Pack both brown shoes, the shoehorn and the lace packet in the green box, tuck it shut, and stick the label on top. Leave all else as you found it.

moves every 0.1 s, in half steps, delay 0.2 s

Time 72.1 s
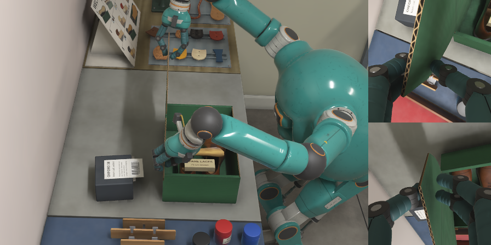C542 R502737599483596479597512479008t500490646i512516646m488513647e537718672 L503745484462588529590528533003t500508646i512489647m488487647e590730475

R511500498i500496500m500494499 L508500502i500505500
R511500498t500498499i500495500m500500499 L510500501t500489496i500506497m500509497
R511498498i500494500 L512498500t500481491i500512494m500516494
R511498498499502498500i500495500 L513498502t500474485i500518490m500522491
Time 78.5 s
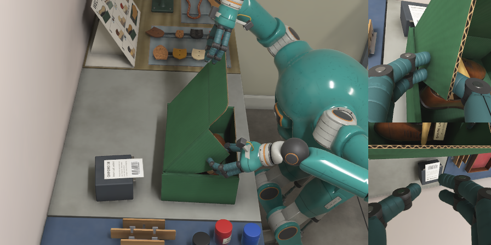C542 R530712552470588464519468407021t500481645i512519646m488519647e548705634 L537762505417547529519475595000t500507646i512494646m488491645e654748464

R541532479502502503500
R551530492506504510500e511490498
R556530484509504516500
R555532471509504516500
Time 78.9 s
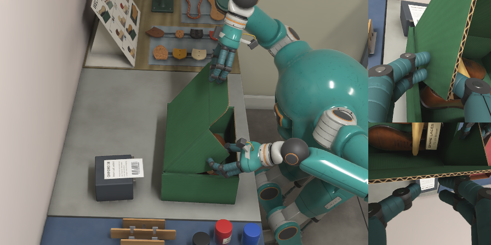C542 R537720545468589467518472406021t500481645i512518646m488519647e549705628 L537763505417548529519475595000t500507646i512494646m488491645e654748464

R547544461511504515500i500504502
R535558461511504515500t500499500i500506503 Li500517491m500517493
R519568473511504515500i500508504
R502572487511504515500i500511506 Lt500475484i500516492m500520491
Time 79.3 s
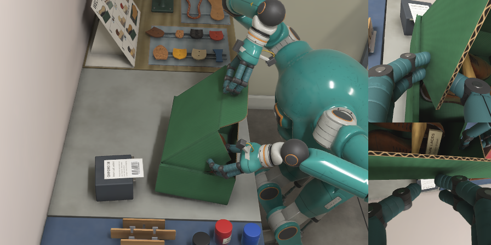C542 R546727538457586474517480404018t500480645i512512643m488519647e554704621 L537763505417547529519475595000t500506646i512494645m488488647e655748464

R493560495509502511500i500514507 Lt500476485m500522489
R492544498507500505500i500516508
R497528499i500518508
Ri500519508
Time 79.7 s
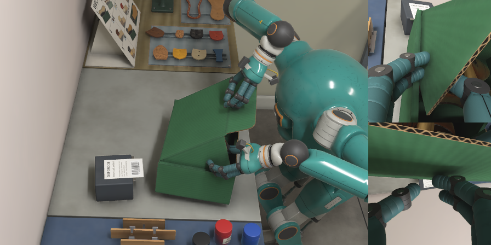C542 R546734537449583479516485402019t500480645i512511643m488519647e554706618 L537764505417548529519475595000t500505645i512493646m488488648e655748464

Ri500519507
R499516498i500520507
R498508497i500521507
R500496496i500522506
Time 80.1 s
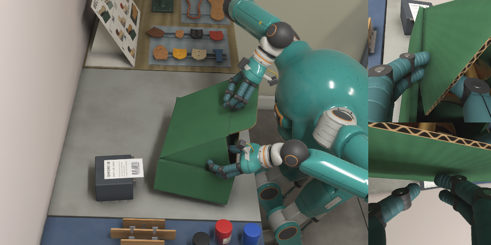C542 R546735537449583479516485402020t500480645i512514645m488519647e554706618 L537764505417547529519475595000t500505645i512493646m488487648e655748464

R500484496i500521505e515490494
R498470497 Li500519490m500520490
R497456499i500509501
R496448500501498502500i500503500
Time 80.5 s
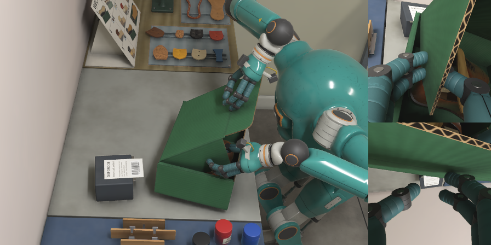C542 R545730537449584480516486402028t500480645i512531651m488519647e557704618 L537762505416546529519475595000t500505645i512491646m488490647e655748464

R490446499499498505500i500498499
R489446497494498510500i500495498 Li500521489m500518492
R490446499492496514500i500490497
R492450498489494518500i500489497e502492511
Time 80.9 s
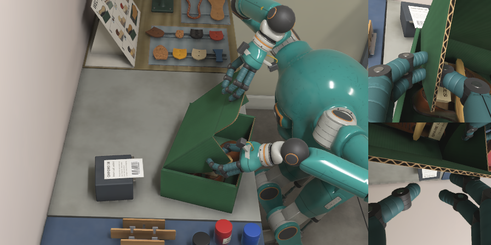C542 R543719536446582478518485403029t500480645i512531650m488519647e561701617 L536762505417547529519475595000t500505645i512491646m488490646e654748464

R495460499487492521500i500491498e493496516
R495472499488492523500e490494522 Lm500517493
R497480499489492525500i500497499e487496521
R500484500489494525500e480506518
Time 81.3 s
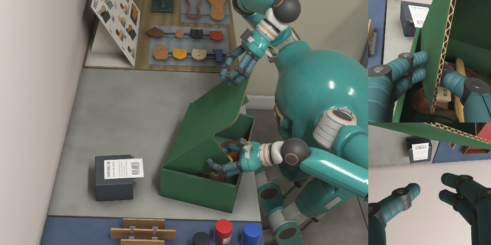C542 R542711536438572469524481405024t500480645i512521647m488519647e561700619 L537762505417547529519475595000t500505645i512491646m488490646e654748464

R500488500488494523500e481508515
R500490500488494523500e482508517
R501492502489494525500e479512512
R503494501489494525500e480512509
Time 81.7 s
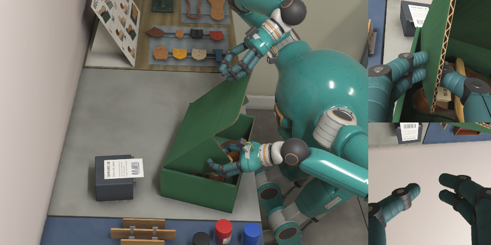C542 R541707536427556460533478408023t500480645i512519647m488519647e557700623 L537762505417547529519475595000t500505645i512491646m488490646e654748464

R502494499489496525500
R502496499492496518500 Li500522488m500516493
hold
hold
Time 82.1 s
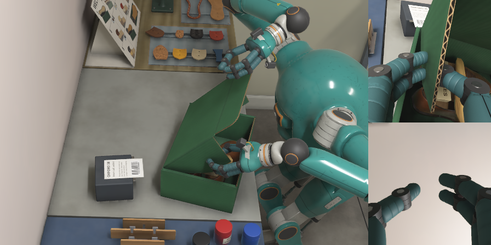C542 R541705535420538453541477412023t500480645i512519647m488519647e553702626 L537762505417547529519475595000t500505645i512491646m488490646e654748464

hold
R500502500499500503500 L499498498502504503500
R500502500499500505500 L497496495501510506500
R498504501497500506500 L495494491503512510500m500515494
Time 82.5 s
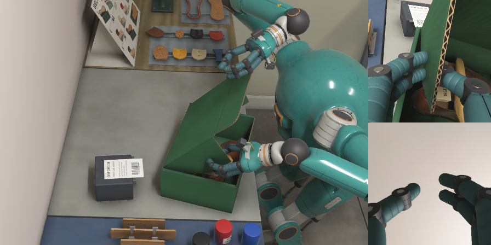C542 R541705535420536453542477412023t500480645i512519647m488519647e553702626 L537762504417547530520475595000t500505645i512491646m488490646e654748464

R498506501497500506500e488512495 L494492490504512511500
R497506499495502507500e485518490 L493490488503514512500
R497506499495502507500 L493490488504514514500
R499504498497500506500 L496494489504514514500
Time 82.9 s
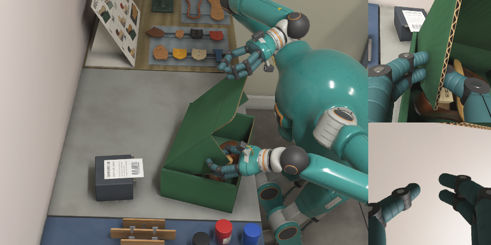C542 R541706535418532452542477412023t500480645i512519647m488519647e552703626 L536761503417542538529475592000t500505645i512492646m488490646e655750464

R500504500497500506500 L497494490503512512500
R498504501499500505500 L496494493503508510500
R498502501499500505500 L497494495502506508500
R500500500 L498496497501504506500t500476484m500514495
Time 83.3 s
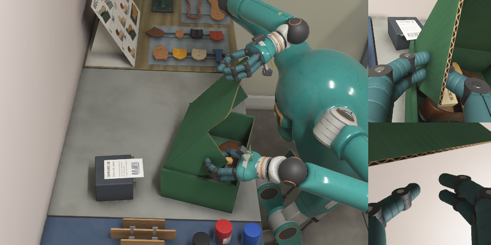C542 R540707535416526452543477413023t500480645i512519647m488519647e550705626 L534759501418534547541477588000t500506646i512493646m488490646e655754463

hold
hold
R500522500497500499500
R503542501496500500500 Lt500475484m500513496
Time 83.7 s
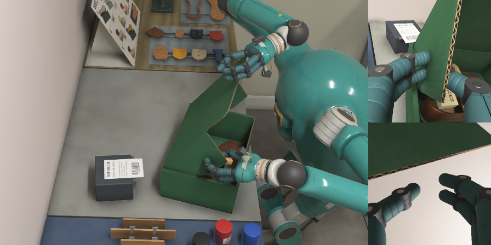C542 R540707535416524452544477413023t500480645i512519647m488519647e550705626 L534759500418532548543478588000t500506645i512494646m488490645e654755463

R514542496497502499500
R530532492
R540530489501502497500
R538532490501502495500
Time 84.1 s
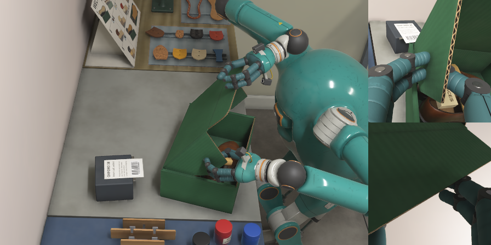C542 R543715535416523452543475413022t500480645i512519647m488519647e549708623 L534759500418532548542478588000t500506645i512493646m488490646e654755463

R533536490503502489500
R525540490504500484500
R516538491504500479500i500499500
R508530493503500477500
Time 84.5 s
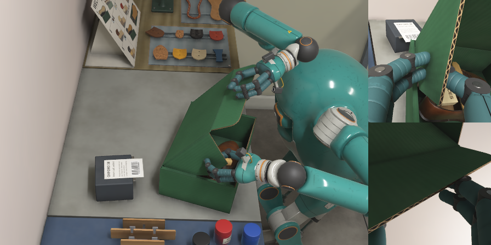C542 R550722533417530453539473412023t500480645i512520647m488519647e551710617 L534760500418532548543478588000t500506645i512494646m488490646e654755463

R504518495
R501510497501498495500
hold
hold
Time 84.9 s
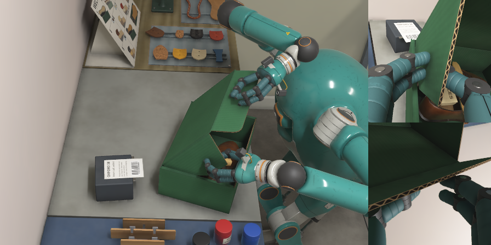C542 R551725532421539453536469412022t500480645i512519647m488519647e550712616 L534760500418532548543478588000t500506645i512494646m488489646e654755463

hold
R504512495503500489500 Lt500474483m500513496
R509518492503500477500
R509520492503500473500
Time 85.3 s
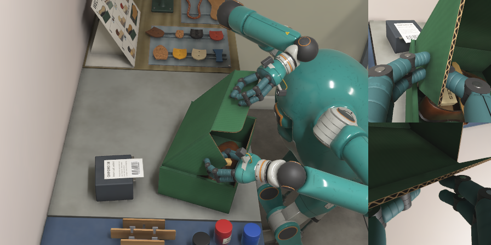C542 R551726531422541453535468412022t500480645i512519646m488519647e550712616 L534759500418532548543478588000t500506645i512494646m488489646e654755463

R508524491502500471500t500500501
R504524491502500471500
R499524491502502471500
R495526491502502471500t500495502
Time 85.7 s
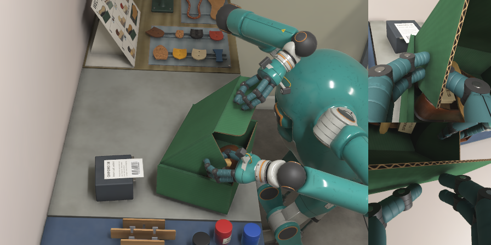C542 R554729530431557454528463412018t500484644i512519647m488519647e549715614 L534759500418532548542478588000t500505645i512493646m488488647e654755463

R492530491502502471500t500493503
R489530493503502473500t500490504 L503492501
R487532494503502473500t500487506 Lt500477486i500518492m500522490
R488526495502500483500t500484506
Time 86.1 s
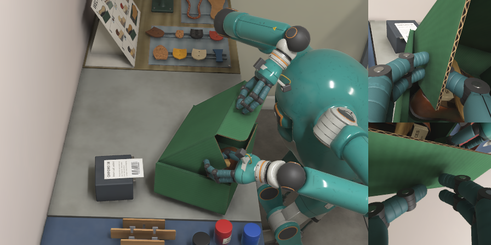C542 R553732530443570456519459411013t500489642i512519647m488519647e547718613 L534760500418532548542477588000t500505645i512492645m488488647e654755463

Rt500482507
Rt500481507
Rt500480506
Rt500478506
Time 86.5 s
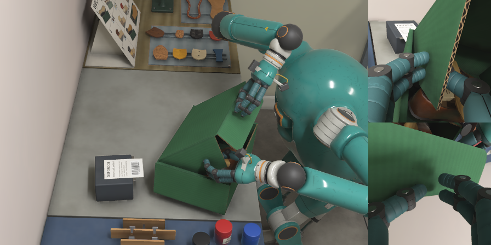C542 R553734529448574457516459410014t500487643i512519647m488519647e546720613 L534760500418531548542477588000t500506645i512493646m488489647e654755463

R489514497t500477506
R478506499t500476506
R466496501t500476506
R457496502t500475505 Lt500476484m500519490
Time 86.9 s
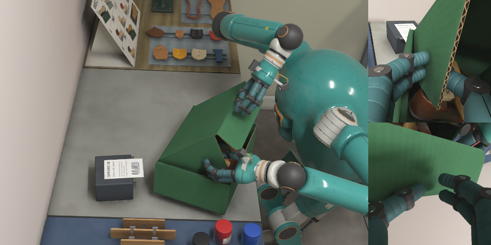C542 R552733529448574456516459410017t500485644i512519647m488519647e546719613 L534759500418531548542478588000t500506646i512493646m488489647e654755463

R454500504t500475505
R450508506
R449514508t500477504 Li500520490m500517492
R448514509
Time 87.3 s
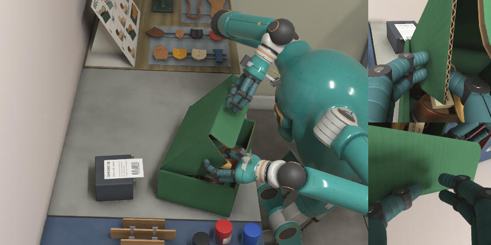C542 R545729529448574456516458411020t500482645i512519647m488519647e545719615 L534759500418532548542477588000t500506646i512491646m488491646e654755463

R444510507
R461496500 Li500521489m500516493
R479484491 L506502499502502499500
R498478485t500483504e519482489
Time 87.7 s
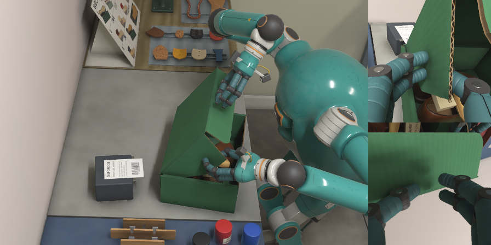C542 R538727531448574457516459410025t500477645i512519647m488519647e543719617 L533758500418531547542478588000t500506646i512492647m488490646e654754463

R513480483t500490502e524478486
R521484481t500496501
R526486478t500502500
R528486477t500507499 Li500519490m500515494
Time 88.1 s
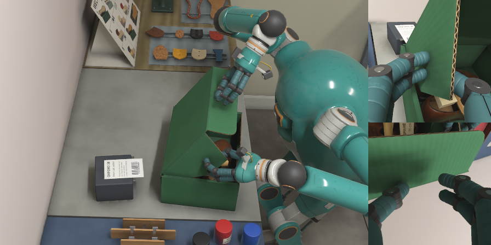C542 R541722527448574458515459410039t500463649i512519647m488519647e549715613 L534758500418532547542478588000t500507646i512492646m488490646e655755463

R526488481t500509499
R516494488t500511498
Rt500510498 L499502503
R500498500t500508498
